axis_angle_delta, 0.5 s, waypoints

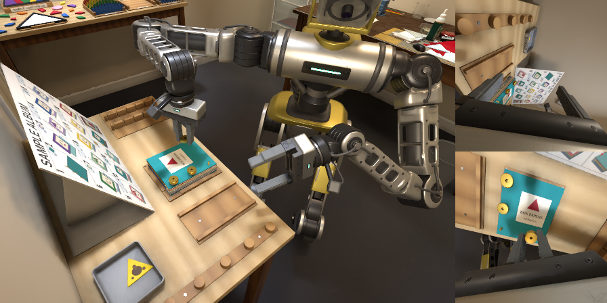R 309 -318 98, 0 0 -100, -9 -100 0, 23. L 415 -94 142, 55 -78 -29, 26 -17 95, 110. Base. Camera 796 -59 582, -69 -19 -70, -30 95 4

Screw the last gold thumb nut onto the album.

right position: 1.7 7.4 0.5; rotation: 0.01 0.00 1.00 53.1; gripper: 0.0
base: 0.0 0.0 0.0
